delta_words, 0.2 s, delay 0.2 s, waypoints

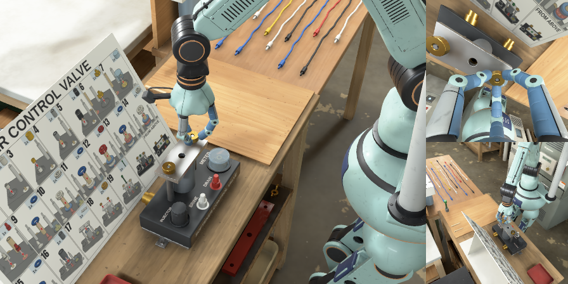R -38 904 929, 0 100 0, 42 0 91, 21, tips 0 -19 147, 16 9 146, -16 9 147. Base. Camera 1067, 1 71 71, 100 -1 0

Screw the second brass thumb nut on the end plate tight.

R up 1 away 1 cw 49 tipright 1 close 14t500514494i483491490m516491491 B500500500
